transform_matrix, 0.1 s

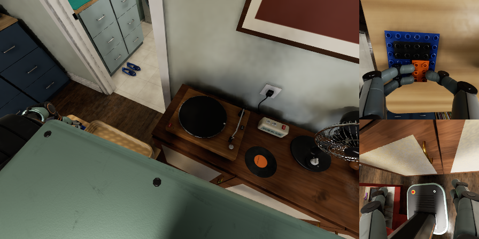R 170 -175 741, 48 34 -81, 0 -92 -39, 126, tips 0 -75 146, 12 74 147, -12 74 147. L 199 701 856, -4 -1 -100, -99 13 3, 19, tips 0 20 129, 12 -16 131, -12 -16 130. Base. Camera 110 25 1645, 44 17 -88, 37 -93 0
right matrix: 0.877 -0.005 0.480 0.170 -0.190 -0.922 0.337 -0.175 0.441 -0.387 -0.810 0.741; gripper: 0.126; thumb: 0.000 -0.075 0.146; index: 0.012 0.074 0.147; middle: -0.012 0.074 0.147
left matrix: -0.131 -0.991 -0.035 0.199 -0.991 0.132 -0.015 0.701 0.019 0.033 -0.999 0.856; gripper: 0.019; thumb: 0.000 0.020 0.129; index: 0.012 -0.016 0.131; middle: -0.012 -0.016 0.130
base: 0.000 0.000 0.000

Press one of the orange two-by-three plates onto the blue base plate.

right matrix: 0.877 -0.005 0.480 0.170 -0.189 -0.923 0.336 -0.175 0.441 -0.386 -0.810 0.741
left matrix: -0.130 -0.991 -0.036 0.199 -0.991 0.131 -0.015 0.701 0.020 0.033 -0.999 0.848; gripper: 0.004; thumb: 0.000 0.014 0.126; index: 0.012 -0.010 0.128; middle: -0.012 -0.011 0.127
